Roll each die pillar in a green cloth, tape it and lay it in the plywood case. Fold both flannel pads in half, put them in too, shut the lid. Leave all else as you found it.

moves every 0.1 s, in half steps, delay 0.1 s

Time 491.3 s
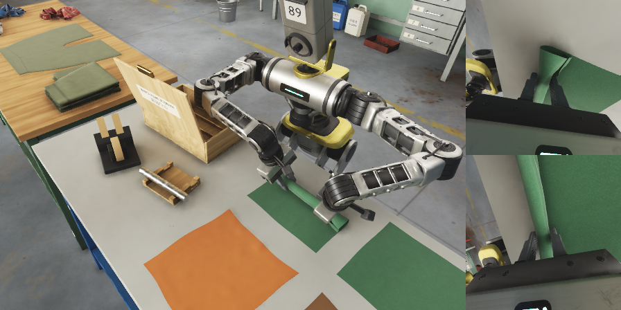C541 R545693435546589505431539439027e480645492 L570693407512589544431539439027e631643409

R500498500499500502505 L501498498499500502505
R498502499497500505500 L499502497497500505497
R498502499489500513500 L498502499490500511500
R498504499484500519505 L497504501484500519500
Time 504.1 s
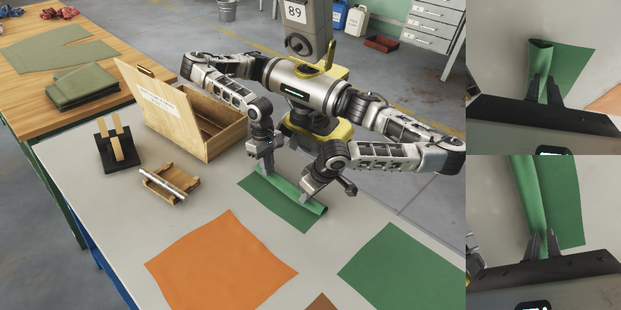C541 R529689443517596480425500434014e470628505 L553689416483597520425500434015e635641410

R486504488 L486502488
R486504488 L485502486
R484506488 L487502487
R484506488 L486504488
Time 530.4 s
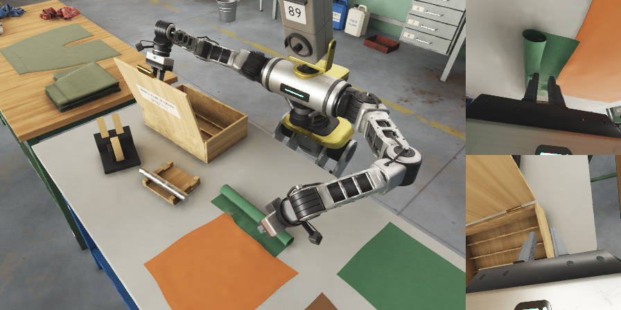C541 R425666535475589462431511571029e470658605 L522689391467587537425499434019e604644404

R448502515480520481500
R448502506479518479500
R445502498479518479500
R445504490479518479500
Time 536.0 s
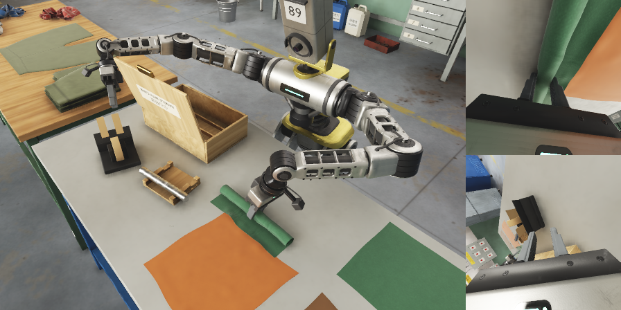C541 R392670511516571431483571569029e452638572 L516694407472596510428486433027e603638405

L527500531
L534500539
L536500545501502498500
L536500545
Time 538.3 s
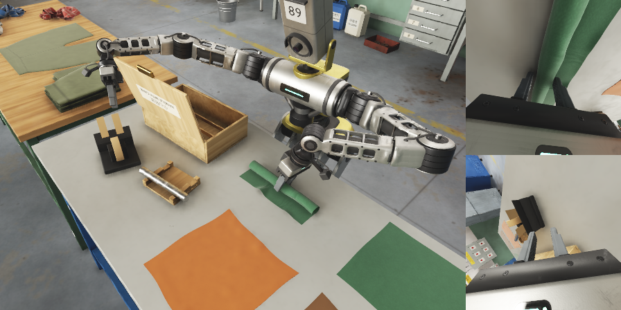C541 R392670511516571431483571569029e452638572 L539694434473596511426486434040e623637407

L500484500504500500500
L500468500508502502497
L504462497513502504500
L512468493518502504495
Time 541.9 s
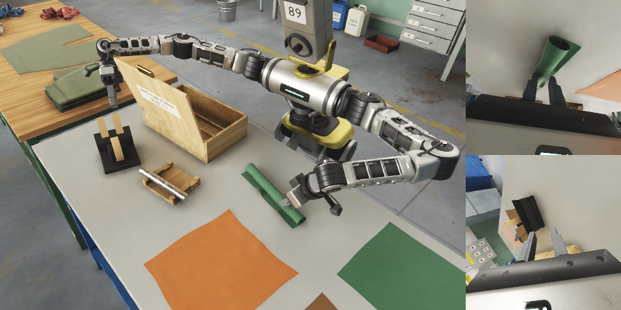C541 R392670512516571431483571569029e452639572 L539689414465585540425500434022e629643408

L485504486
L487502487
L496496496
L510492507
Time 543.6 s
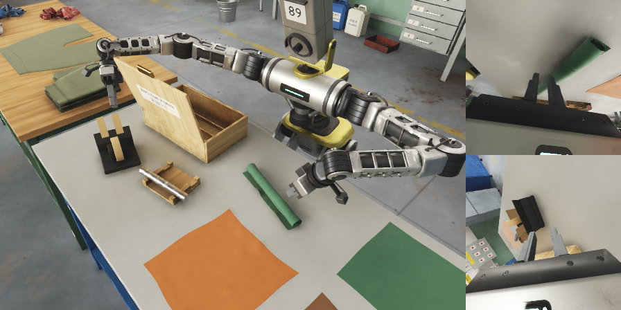C541 R392670511516571431483571569029e452638572 L544686422467586539423499436019e633642410

L455502542490524493497
L467502531492522494500
L481504515493516496500
L493508505496510498500
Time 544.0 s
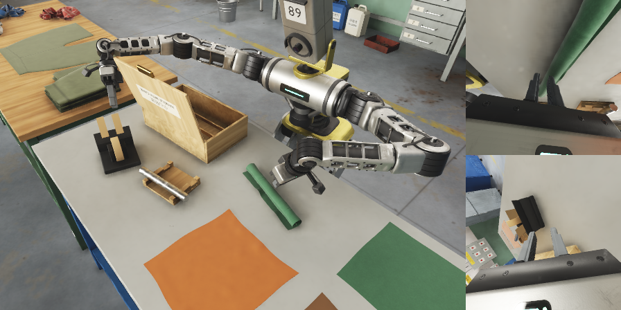C541 R392670512516571431483571569029e452639572 L535686430478590538413500450016e619638406

L499512502
L502514501500500500500
L502512501
L495508497
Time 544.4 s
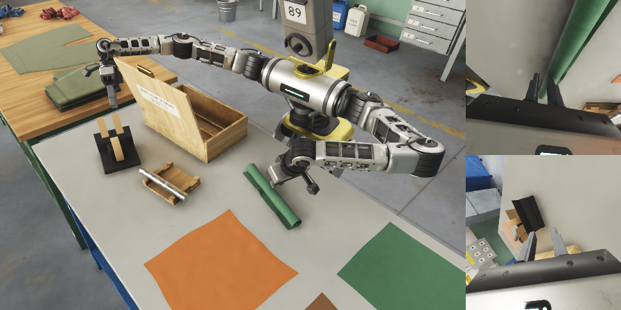C541 R392670511516571431483571569029e452638572 L534688431481591538411500454016e617639406

L487506494
L484506492
L486506493
L486506493
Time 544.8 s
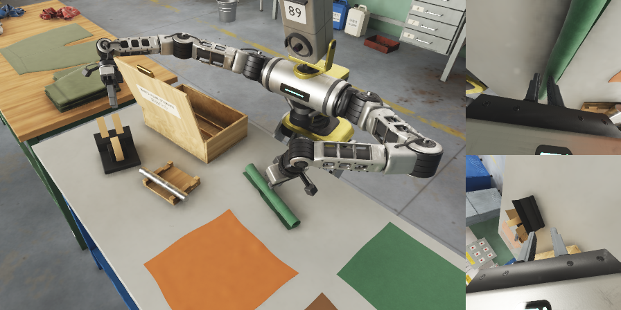C541 R392670511516571431483571569029e452638572 L533688430480591537411499454015e615639405

L484508492
L484508492
L486508493
L486508493e485496499
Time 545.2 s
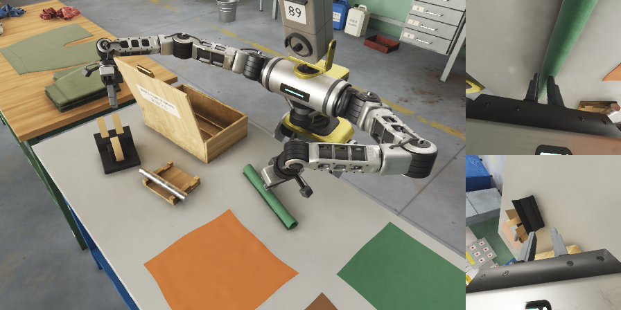C541 R392670512516571431483571569029e452639572 L529688428480591537411499454016e612639405

L486508493e482492500
L484510492e480498499
L484510492
L486508493
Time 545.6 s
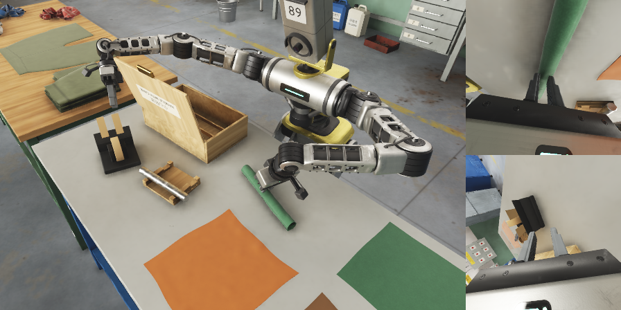C541 R392670512516571431483571569029e452638572 L526688427480591537411499454016e608637405

L486504493
L485504490
L483506489
L484506492
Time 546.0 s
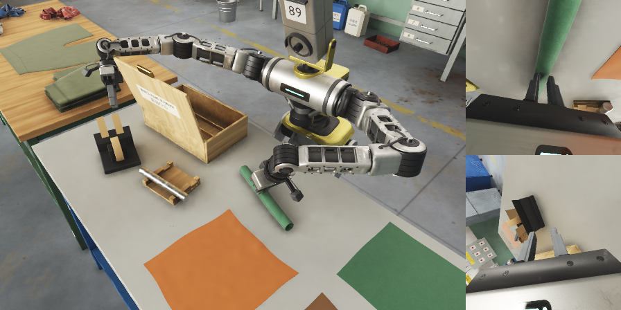C541 R392670512516571431483571569029e452638572 L522688425481591538411500454016e605638405

L484506492
L484508492
L485508490
L485508490
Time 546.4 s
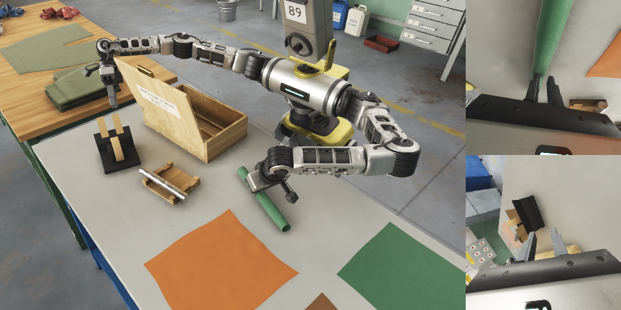C541 R392670512516571431483571569029e452638572 L519688423481591538411500454016e602638405

L486508493
L491508496
hold
hold
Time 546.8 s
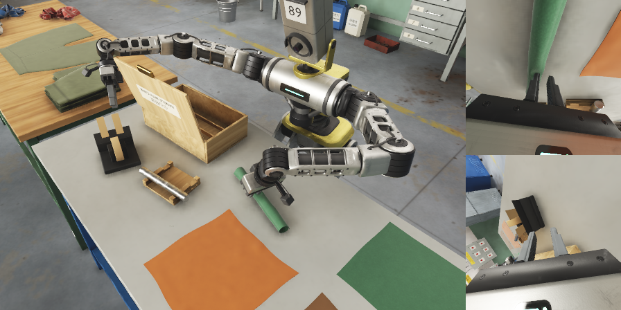C541 R392670512516571431483571569029e452638572 L516688422481591538411500454016e599638405

hold
hold
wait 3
L504492500502500501500
L510478498505500503500
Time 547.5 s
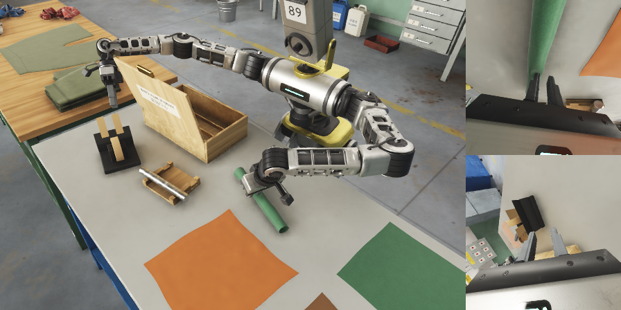C541 R392670512516571431483571569029e452638572 L516688422481591538411500454016e599638405

L530480484507500504500
L556494468507498504500
L571504459507500504500
L571506464506500505500
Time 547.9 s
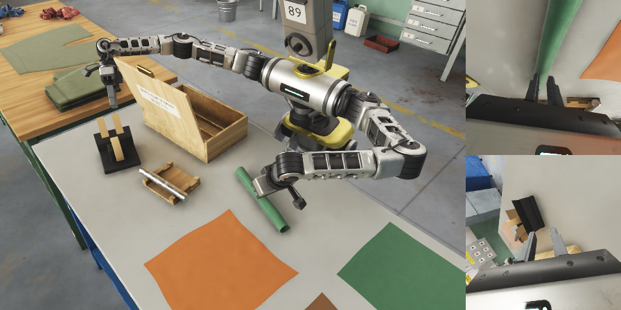C541 R392670511516571431483571569029e452638572 L523685418479588541411500454016e606639405

L546516478e543506503
L515524492e511504501
L493516496
L486504493501500498500
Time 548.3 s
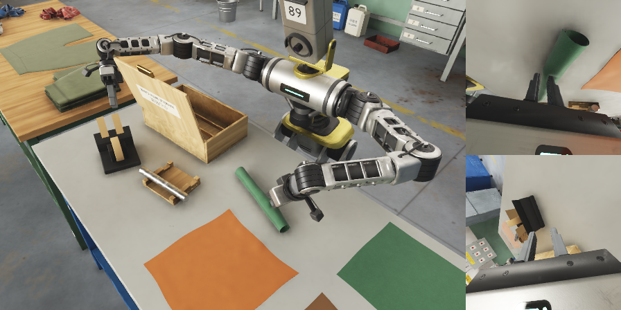C541 R392670512516571431483571569029e452639572 L532688413476587544411499454015e616641405

L482504491
L482506491
L484506492
L482506491
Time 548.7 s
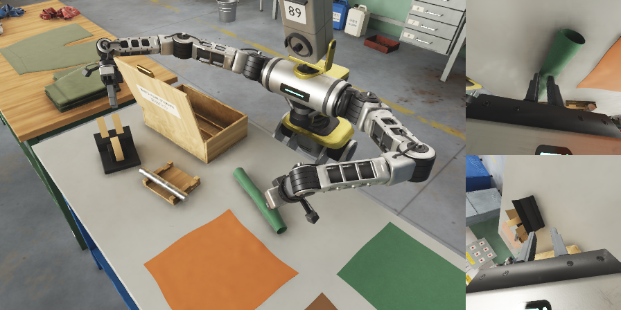C541 R392670512516571431483571569029e452639572 L529688411477587544411500454015e612641405

L482508491
L482508491
L482508491
L482508491
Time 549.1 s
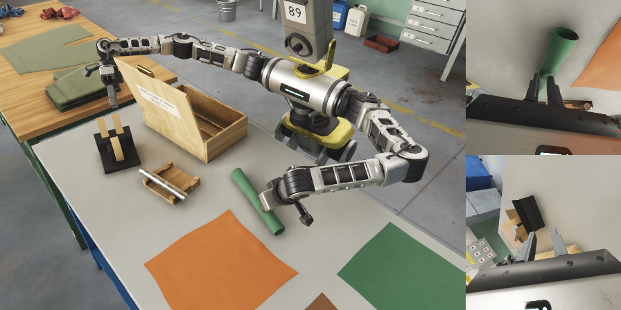C541 R392670512516571431483571569029e452639572 L526688410477587544411500454016e608641404

L484508492
L484508492
hold
hold
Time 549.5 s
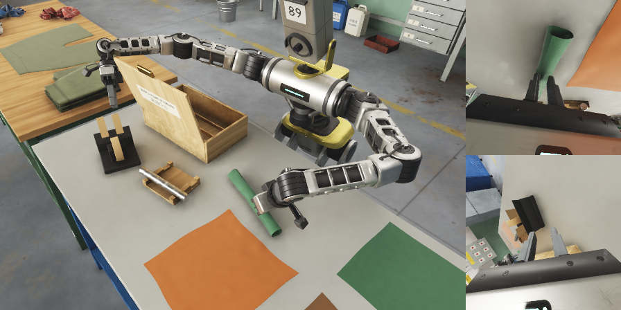C541 R392670512516571431483571569029e452639572 L522689408477587544411500454016e604642404

hold
hold
R502496487501496498500
R503492472501490498497
R505486458500484500500
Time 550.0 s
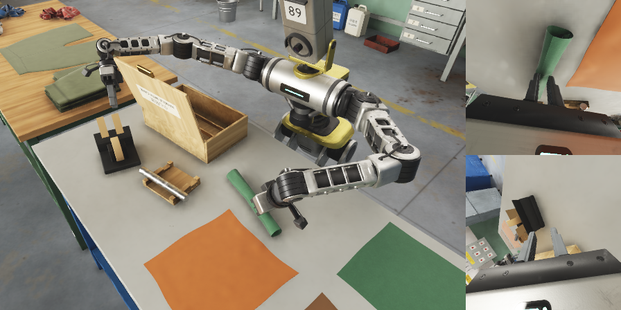C541 R393670511517571431483571569029e451638570 L522689408477587544411500454016e603642404

R509484451500482500500
R513486451501482498500
R514488458503484499500
R515488465502488501500
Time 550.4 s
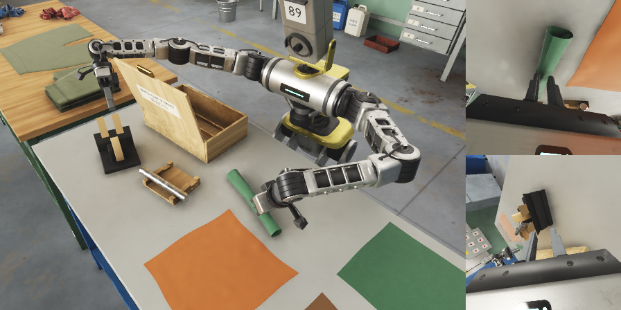C541 R394667501526571434475571566026e449637555 L522689408477587544411500454016e603642404

R516490468502490501500
R513492478502494501497
R510496485502496501500
R504498496500498500500
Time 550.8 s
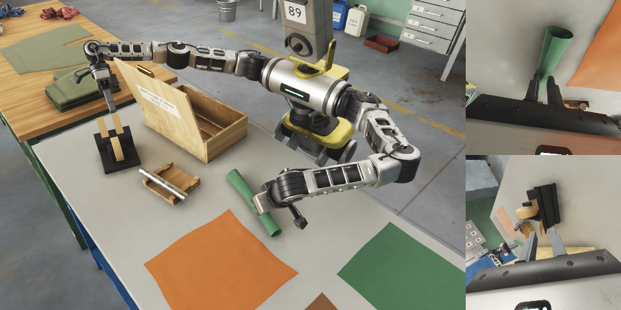C541 R397665495530572437469569565026e450636547 L522689408477587544411500454016e603642404

hold
hold
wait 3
R500504496
R502506492500500500496
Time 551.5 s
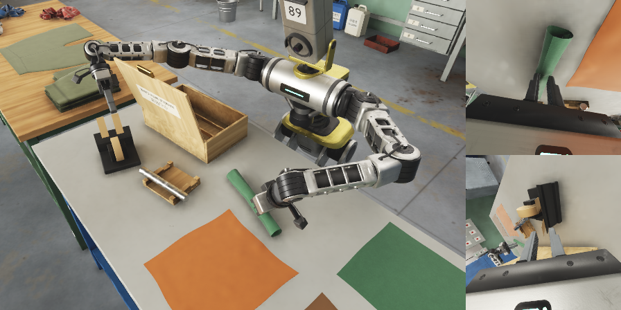C541 R398664494531572438469569565023e450636547 L522689408477587545411500454016e603642404

R503510490
R504512488500500500494
R506514487
R505514489
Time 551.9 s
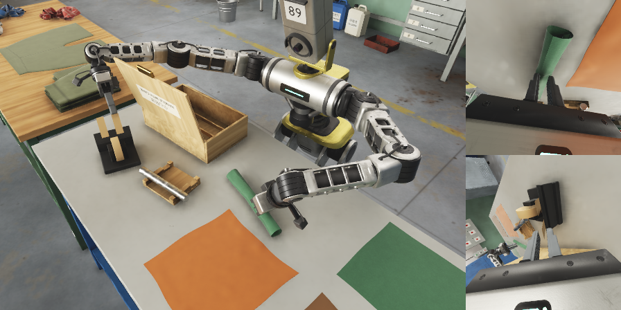C541 R399666492531572438468569565015e450637549 L522689408477587545411500454016e603642404

R503512490499500502500
R502510492
hold
hold
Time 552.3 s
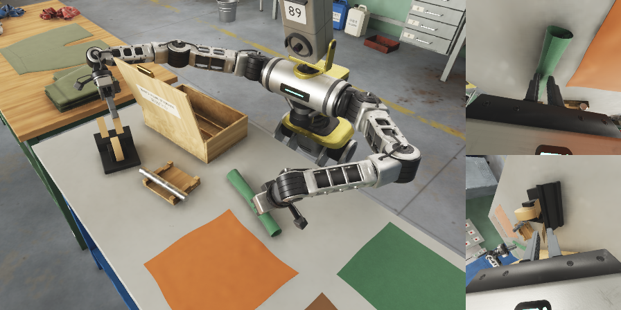C541 R400669490531572438468569564015e449637551 L522689408477587545411500454016e603642404

R498500499
hold
hold
R501500498500500500485
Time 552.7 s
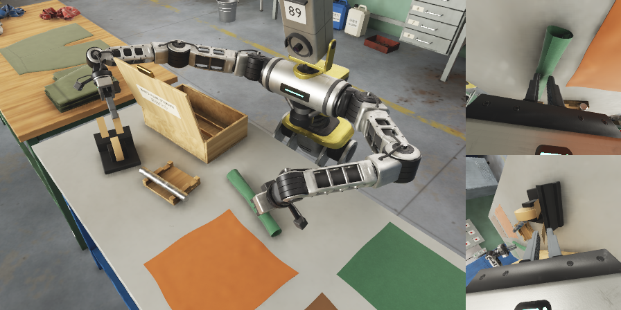C541 R400669490531572438468569564015e449637551 L522689408477587545411500454016e603642404

hold
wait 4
R501500498
R503498495499500497500
R504496491497500496500
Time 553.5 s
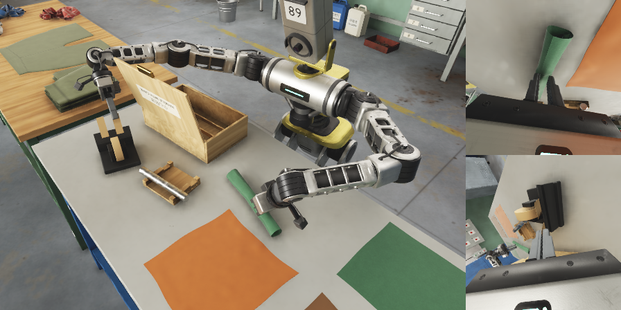C541 R400668489531572438468569564001e449637551 L522689408477587545411500454016e603642404

R506496487496500498500
R506496487496500498500
R505496489496500498500
R505496489496500498500
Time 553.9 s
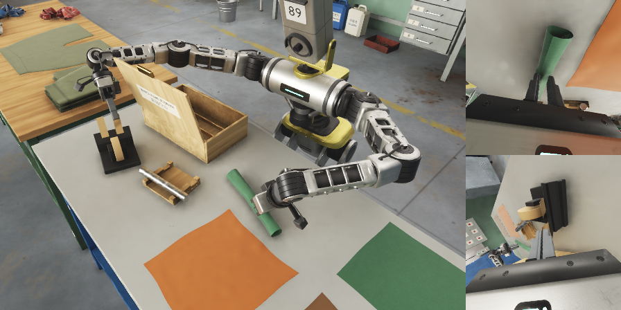C541 R401668487532570436469571563001e449637551 L522689408477587544411500454016e603642404

R505496489496500498500
R504496488496500498500
R504496488
R505496489496502498500
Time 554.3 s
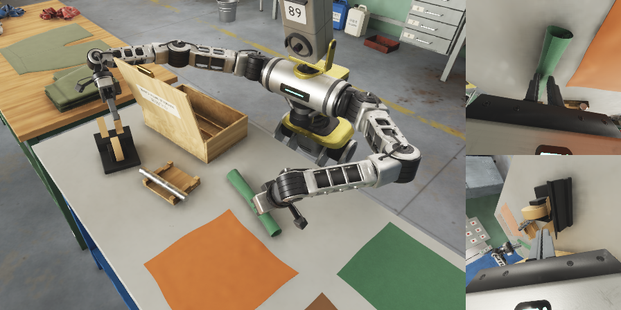C541 R402667485533568434470573561001e449638552 L522689408477587545411500454016e603642404

R505494489
R504494491496502498500
R504492488496500498500
R504490493495500497500
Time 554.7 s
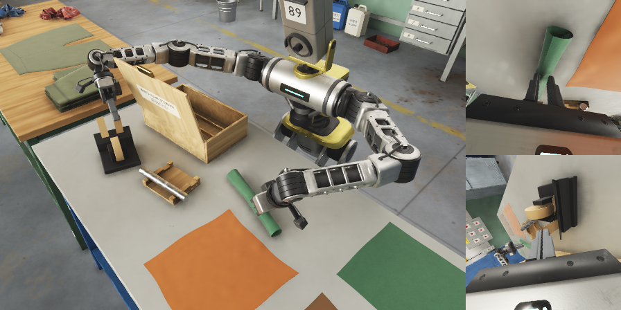C541 R403666483532566433471575560001e449637553 L522689408477587544411500454016e603642404

R503488495495502497500
R502488496
R499488497496502498500
R500488500
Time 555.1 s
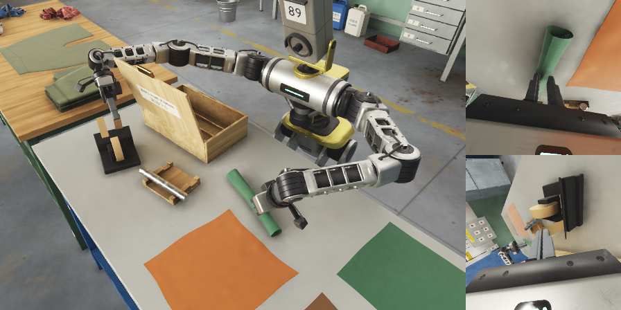C541 R404664482533564430473577558001e449637553 L522689408477587545411500454016e603642404

R499490502
R500490500498500499500
R498490499
R497490501498502499500
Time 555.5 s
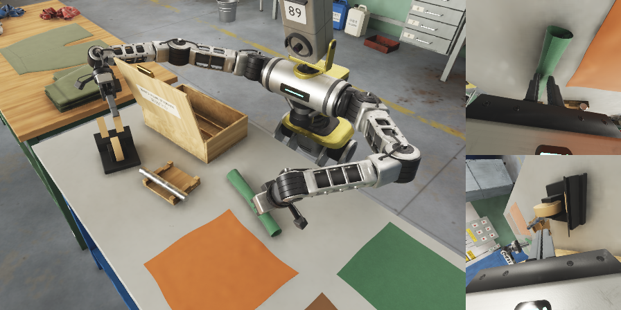C541 R404661482533562429474578556001e449637553 L522689408477587545411500454016e603642404

R500490500
hold
hold
hold
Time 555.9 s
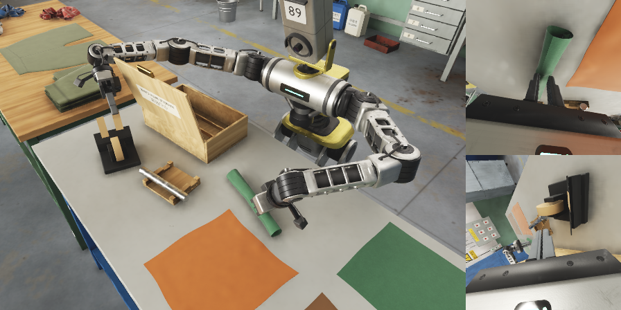C541 R404659482532562428475579556001e450636553 L522689408477587545411500454016e603642404

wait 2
R487496513500502500500
R473490531502504501500
R464486549502506501500
R462484564502508501500
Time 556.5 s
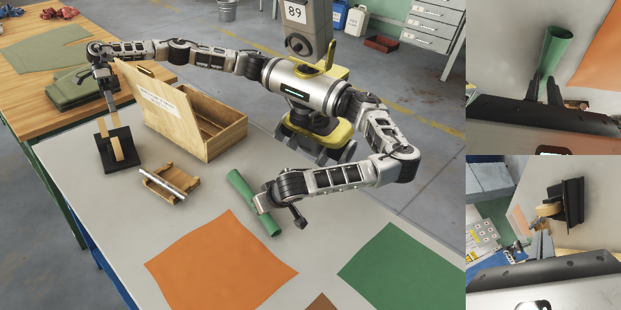C541 R401658486531562428475578557001e450636552 L522689408477587545411500454016e603642404

R465486576504512502500
R468486582508516502500
R474484585508518502500
R482484572504518500500
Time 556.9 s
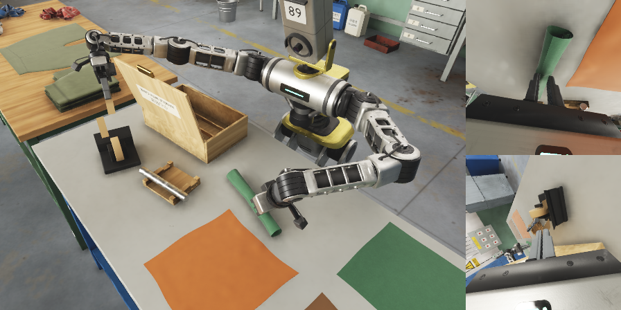C541 R394654501524565428480576561001e450634552 L522689408477587544411500454016e603642404

R489484564502520501500e508486587
R498488564500522500500e519494605
R513496569495522497500
R526502573491522496500
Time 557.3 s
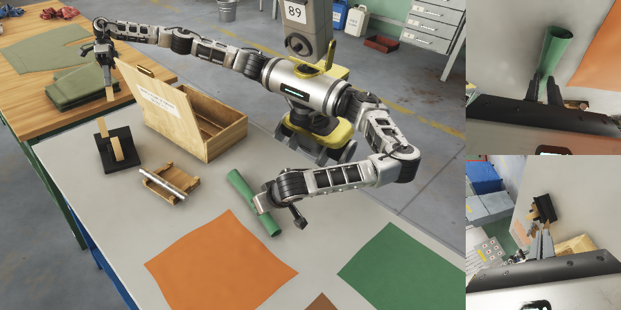C541 R391651516513566426489575565001e453632570 L522689408477586545411500454016e603642404

R544496569484520492500
R559484565477518493500
R566472561475516497500
R568464556475514501500
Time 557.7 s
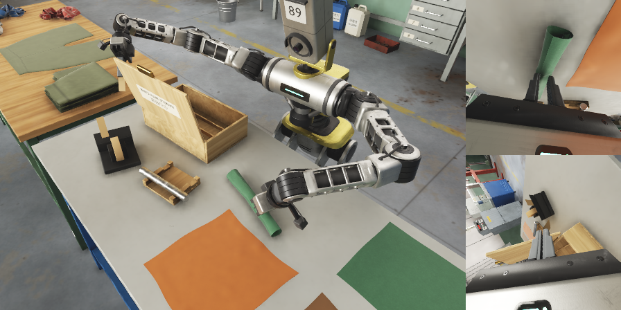C541 R400650532503556417501583556001e462645596 L522689408477586545411500454016e603642404

R573460547478512505500
R576460531479508510500e540580527
R577464493488498516500
R574470459495490520500
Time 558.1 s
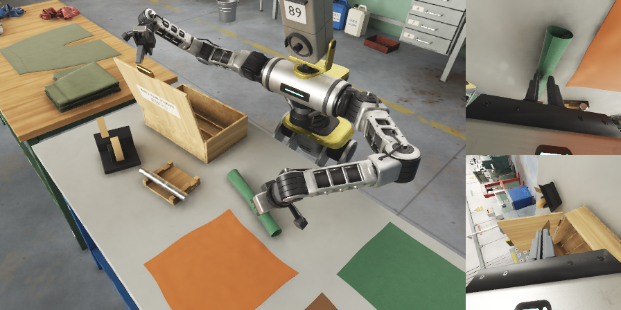C541 R416641542493541409503591541001e473664607 L522689408477587545411500454016e603642404

R565476432497484519500
R558478419495480515500
R556480414492480512500
R558480415491480509500
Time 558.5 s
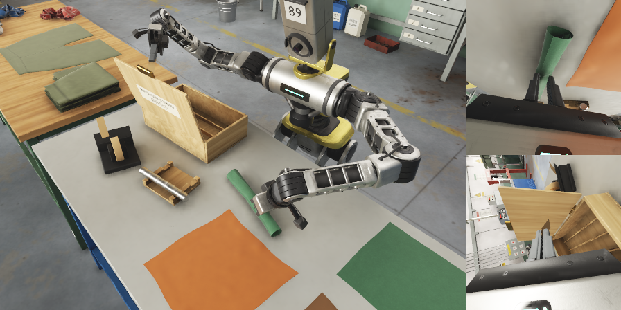C541 R430636529496537407486592537001e474667607 L522689408477587545411500454016e603642404

R559480417488480505500
R560480420487478503500
R563482422487478500500
R565482423486480497500
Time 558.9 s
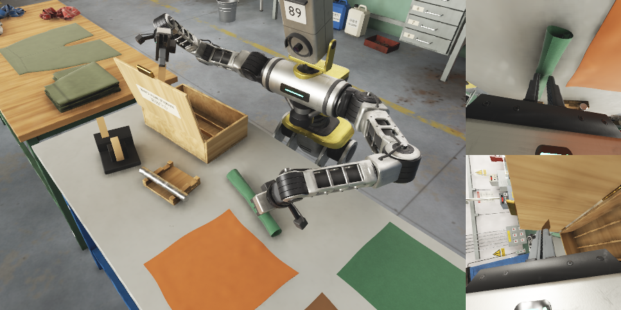C541 R443631511509530405477593527001e472662606 L522689408477587544411500454016e603642404

R569484425485482495500
R569484427487482491500
R573484429487482487500
R573486429486484484500
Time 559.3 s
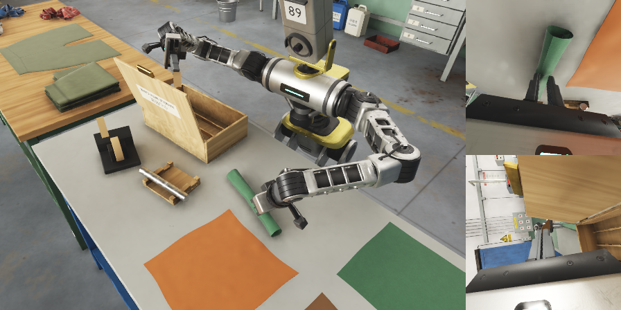C541 R457627495523519405478596514001e468655603 L522689408477587544411500454016e603642404

R572488431487488480500
R570492430489490477500
R569494429490494471500e479454465
R562500428494498468500
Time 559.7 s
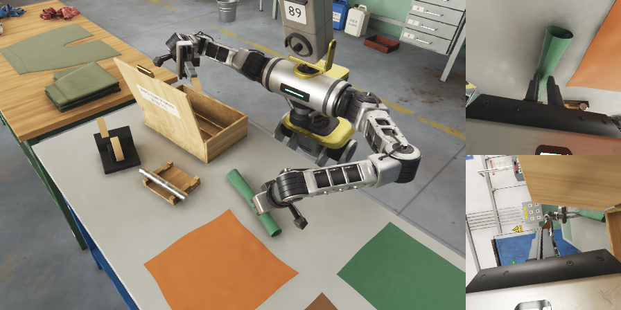C541 R471625481534508406489599505001e463647597 L522689408477587544411500454016e603642404

R551506429498504468500
R537516429503510468500
R527520433508516470500
R516522436511522474500
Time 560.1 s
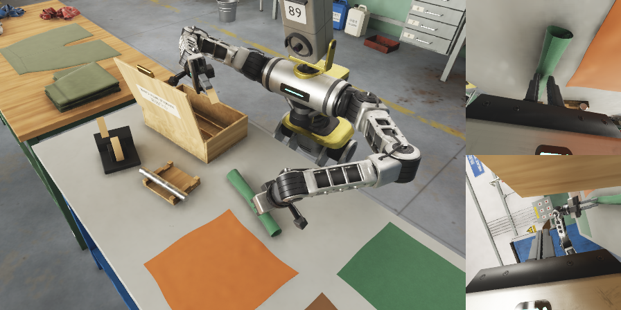C541 R484626466534497406512599502001e458637587 L522689408477587544411500454016e603642404

R504520437511526478500
R499522439513528482500e496444431
R499526439516528486500e502438428
R502532443519528489500e513430424
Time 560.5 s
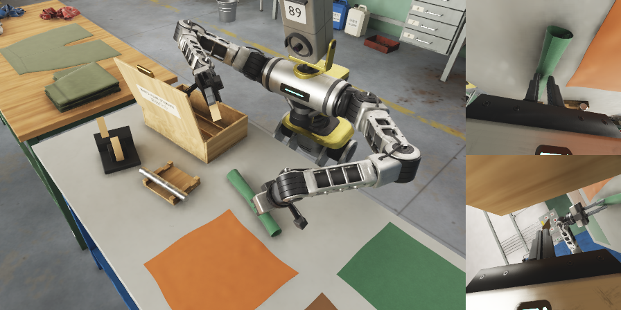C541 R487631450515501401532594506001e455626573 L522689408477587544411500454016e603642404

R505538449521526493500e525426423
R509544455525526495500
R513548460526524497500
R519552467527522500500
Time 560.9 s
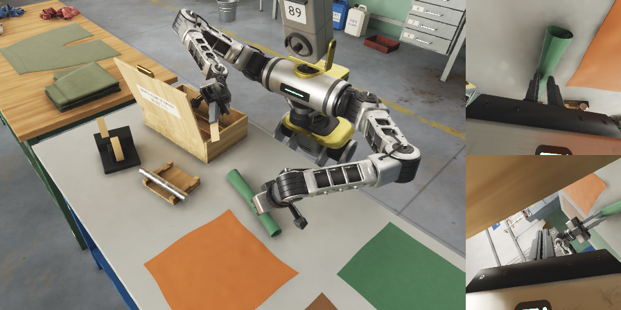C541 R488639439496516401540591514001e460610556 L522689408477587544411500454016e603642404

R523552471529520501500
R528554476530520502500
R531556482529520505500
R535556488530518508500e585456428
